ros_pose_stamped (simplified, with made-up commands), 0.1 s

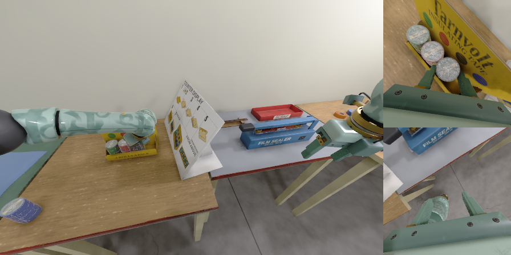R 369 -386 1072, 17 -3 -98, -17 -99 0, 70. L 587 224 935, 39 41 -82, 72 -69 -1, 51. Base. Camera 160 -5 1363, 77 -4 -64, -5 -100 0
right_pose: {position: {x: 0.3693, y: -0.3857, z: 1.0716}, orientation: {x: 0.993, y: -0.083, z: 0.087, w: 0.008}}
right_gripper: {position: 0.0700}
left_pose: {position: {x: 0.5872, y: 0.2242, z: 0.9350}, orientation: {x: -0.878, y: -0.373, z: -0.274, w: 0.120}}
left_gripper: {position: 0.0515}
base: {forward: 0.0000, left: 0.0000, turn_left: 0.000}

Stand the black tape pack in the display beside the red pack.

right_pose: {position: {x: 0.3689, y: -0.3856, z: 1.0717}, orientation: {x: 0.993, y: -0.083, z: 0.087, w: 0.008}}
left_pose: {position: {x: 0.5866, y: 0.2241, z: 0.9305}, orientation: {x: -0.878, y: -0.373, z: -0.275, w: 0.120}}
left_gripper: {position: 0.0468}
base: {forward: 0.0001, left: -0.0001, turn_left: 0.000}
